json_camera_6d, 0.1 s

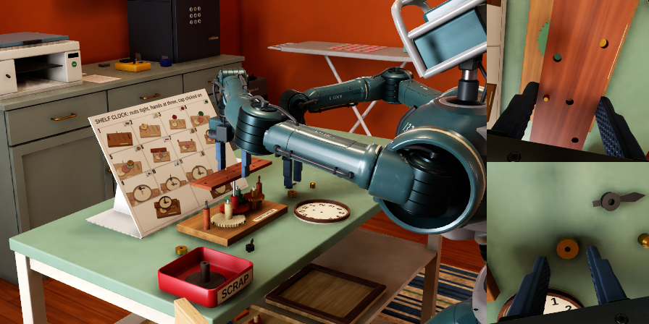R 132 46 1691, 1 95 30, 55 -25 79, 39. L -23 17 1499, 0 95 30, 81 17 -56, 59. Base. Camera 604, 0 -95 -30
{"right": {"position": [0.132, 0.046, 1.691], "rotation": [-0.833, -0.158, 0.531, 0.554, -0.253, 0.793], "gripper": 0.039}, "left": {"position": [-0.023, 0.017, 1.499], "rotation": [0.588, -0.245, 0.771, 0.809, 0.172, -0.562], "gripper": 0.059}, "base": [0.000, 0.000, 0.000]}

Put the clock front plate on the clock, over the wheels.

{"right": {"position": [0.132, 0.046, 1.690], "rotation": [-0.832, -0.159, 0.532, 0.555, -0.254, 0.792], "gripper": 0.039}, "left": {"position": [-0.023, 0.018, 1.500], "rotation": [0.587, -0.248, 0.770, 0.809, 0.172, -0.562], "gripper": 0.050}, "base": [0.000, 0.000, 0.000]}
